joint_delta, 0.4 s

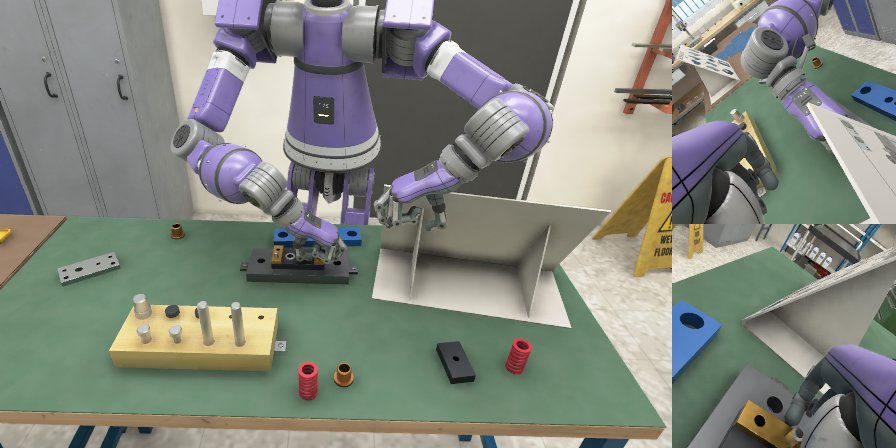R joints 52 16 -57 88 70 -73 -49, 381 65 34, -2 1 -100, -18 98 1, 14, tips 18 27 107, 18 66 108, 6 45 62, -10 44 55. L joints 67 55 -45 89 101 -85 -58, 459 240 198, 0 0 -100, -9 100 0, 35, tips 15 -13 110, 15 -81 111, 7 -44 75, -10 -41 66. Torso joints 518. Base. Camera 1127 221 632, -83 -14 -55, -18 98 3

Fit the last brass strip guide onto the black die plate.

R504502502509502493508502t499499500i500501500m500499500r500500500 L500500500500500500500501t499500501i500500500m500500500r500500500 B500500500
